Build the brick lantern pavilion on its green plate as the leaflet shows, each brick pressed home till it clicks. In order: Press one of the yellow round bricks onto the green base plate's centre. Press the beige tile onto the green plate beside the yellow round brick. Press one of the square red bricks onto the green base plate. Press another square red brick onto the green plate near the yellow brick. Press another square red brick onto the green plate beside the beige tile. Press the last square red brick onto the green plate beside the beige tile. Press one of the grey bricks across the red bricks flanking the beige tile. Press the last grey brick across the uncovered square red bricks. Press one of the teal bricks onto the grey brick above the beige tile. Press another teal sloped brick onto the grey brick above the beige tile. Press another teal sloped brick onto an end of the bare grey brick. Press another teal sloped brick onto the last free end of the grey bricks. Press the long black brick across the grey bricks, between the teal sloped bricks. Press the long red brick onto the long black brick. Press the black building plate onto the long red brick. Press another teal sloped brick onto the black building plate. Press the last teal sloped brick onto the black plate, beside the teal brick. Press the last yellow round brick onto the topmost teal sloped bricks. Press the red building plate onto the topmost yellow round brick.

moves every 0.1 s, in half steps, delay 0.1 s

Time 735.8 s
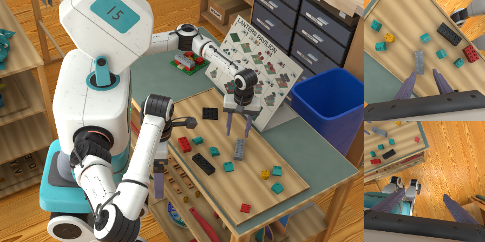C544 R494774470500600500502500400128e473737405 L564833567499600500401499513056e515764626

L512526473499508498500
L504520491
L501514502
L499510503
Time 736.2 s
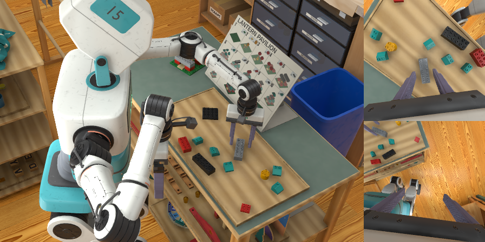C544 R494774470500600500502500400128e473737405 L567839562500600500402500518056e517767619

L500506500
hold
hold
hold
L499514498500502500489e501502497
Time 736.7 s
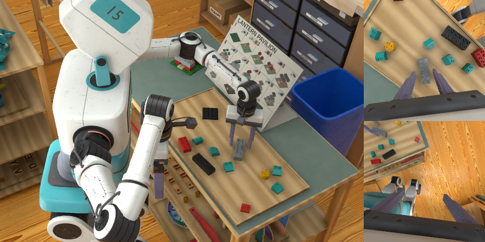C544 R494774470500600500502500400128e473737405 L567840562500600500402500518056e517768619

L498528497e502506495
L499528498
L500520500500500500488
L500512500
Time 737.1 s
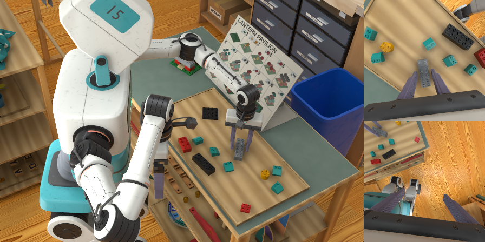C544 R494774470500600500502500400128e473737405 L566844562500600500402500519045e517769618

L500508500
hold
hold
L499500498500500500462
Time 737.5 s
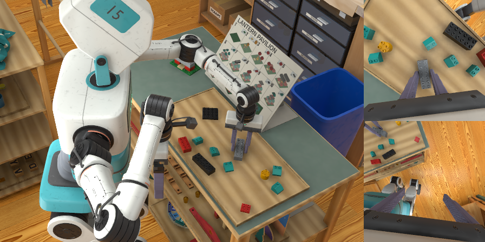C544 R494774470500600500502500400128e473737405 L566846562500600500402500519038e517770618

hold
L500500500
hold
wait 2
L500488500
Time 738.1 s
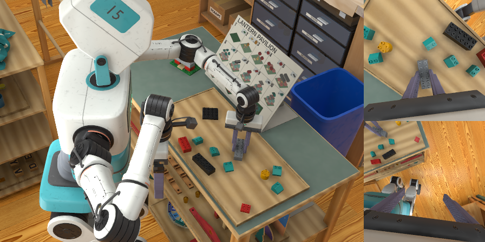C544 R494774470500600500502500400128e473737405 L566846562500600500402500519030e517770618

L501474502
L498448508500496500500
L491428521500490500500
L481430552500486500500
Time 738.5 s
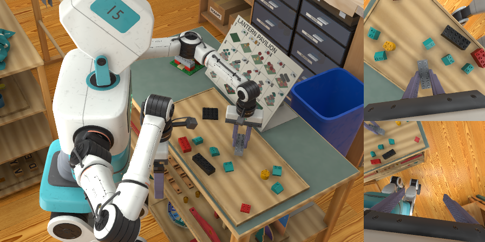C544 R494774470500600500502500400128e473737405 L566838563500600500401500517030e517767619

L469450580500482500500e469472575
L465470596499480503500e458480584
L465482600499480503500e451490580
L465490600501482502500e445496577
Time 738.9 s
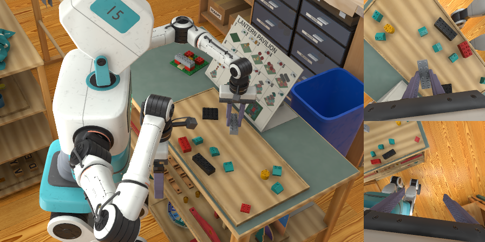C544 R494774470500600500502500400128e473737405 L559828581501600499400501503030e510761635

L463496601501482502500e440498573
L461500602501480502500e435500569
L461500602501480502500e433500563
L463500601501480502500e430500556
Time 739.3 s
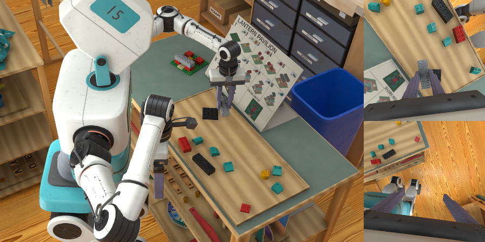C544 R494774470500600500502500400128e473737405 L551827603501600500401501488030e496761651

L463500601501480502500e429500549
L463502601501482502500e426500544
L463502601500482500500e428498539
L463500601500480500500
